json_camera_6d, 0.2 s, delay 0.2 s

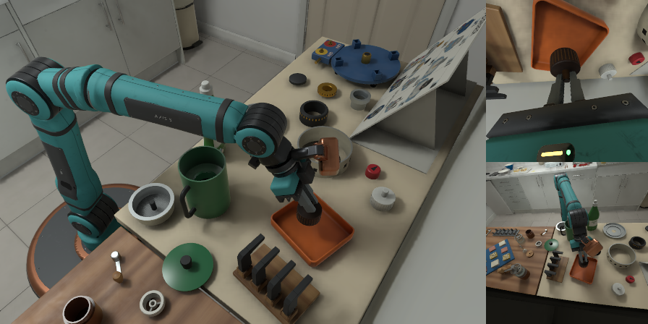R 152 93 787, 52 69 51, 35 -71 61, 13. Base. Camera 765, -5 -67 -74
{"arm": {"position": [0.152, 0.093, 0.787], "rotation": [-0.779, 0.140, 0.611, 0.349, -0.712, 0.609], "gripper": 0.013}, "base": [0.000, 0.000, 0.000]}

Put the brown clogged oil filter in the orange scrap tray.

{"arm": {"position": [0.159, 0.103, 0.793], "rotation": [-0.777, 0.143, 0.613, 0.349, -0.712, 0.609], "gripper": 0.009}, "base": [0.000, 0.000, 0.000]}
